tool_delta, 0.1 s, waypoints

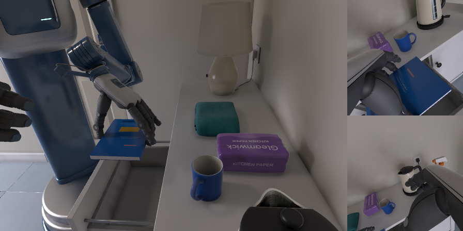R -287 130 331, 58 61 53, 70 -4 -71, 136, tips 21 -16 175, 30 148 177, 6 149 178, -18 150 173, -40 147 146. L -196 382 562, -12 97 -22, -95 -5 30, 136, tips 24 4 175, 34 -179 161, 5 -157 180, -31 -150 173, -49 -165 132. Camera 1281, -4 49 87, 100 8 0

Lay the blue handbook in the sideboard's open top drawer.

R500500500501500499500t500500500i500500500m500500500r500500500 L500500499500500500499t497482502i500500500m502514502r500508502l501498498
